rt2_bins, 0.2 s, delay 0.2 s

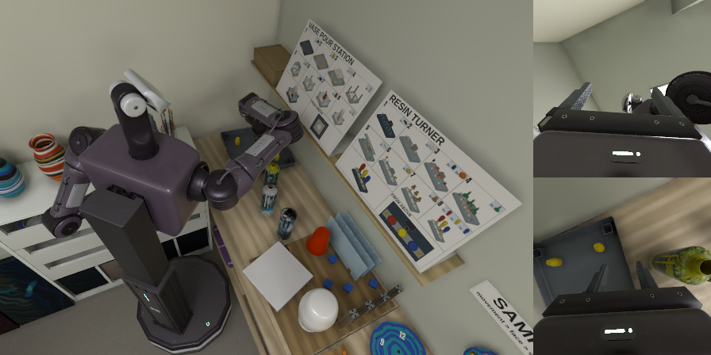R 577 -224 167, 20 -34 -92, -88 -47 -2, 50. L 231 184 429, 0 0 100, -95 32 0, 110. Base. Camera -388 -465 1174, 61 15 -78, 34 -93 9

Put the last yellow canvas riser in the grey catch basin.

0 103 132 152 130 129 114 138 128 128 128 128 128 128 0 128 128 128
